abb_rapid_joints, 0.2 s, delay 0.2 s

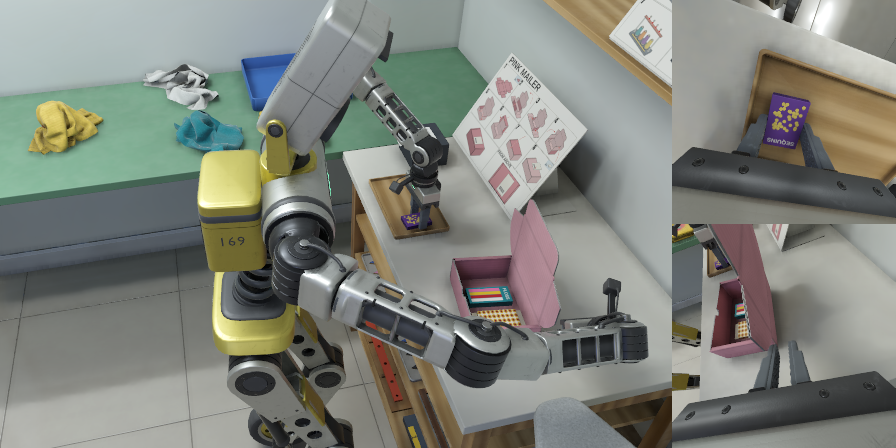R joints 84 37 -100 51 -36 69 -91, 576 -181 140, 1 74 -68, 100 0 1, 14. L joints 89 64 -120 110 78 -62 62, 373 303 19, 0 0 -100, -22 98 0, 45. Torso joints 427. Base. Camera 33 -965 1121, 7 75 -66, 100 -9 0
T_ROB_R: MoveAbsJ [83.7,36.8,-100.4,51.5,-35.6,69.2,-91.3], vmax, fine, tool0;
T_ROB_R: g_MoveTo 14.1;
T_ROB_L: MoveAbsJ [89.2,63.9,-120.1,110.3,78.2,-61.6,62.2], vmax, fine, tool0;
T_ROB_L: g_MoveTo 45.4;
Set_torso [427.3];
Set_base [0.0,0.0,0.0];

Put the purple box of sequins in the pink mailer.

T_ROB_R: MoveAbsJ [83.5,36.7,-100.3,51.1,-35.5,69.3,-91.5], vmax, fine, tool0;
T_ROB_L: MoveAbsJ [94.2,61.6,-118.0,111.6,82.8,-66.9,62.5], vmax, fine, tool0;
T_ROB_L: g_MoveTo 43.3;
Set_torso [428.1];
Set_base [0.0,-0.1,0.0];
